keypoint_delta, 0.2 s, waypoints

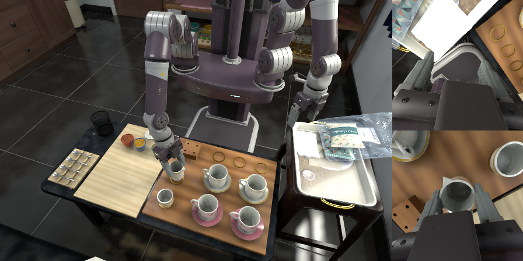R -83 733 498, 23 95 -19, -66 1 -75, 56. L 380 599 614, 0 100 0, -93 0 -36, 78. Base. Camera 822, -1 73 69, 100 1 0

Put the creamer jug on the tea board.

R498511499492500492507500509 L500500500500500500500500500 B500500500
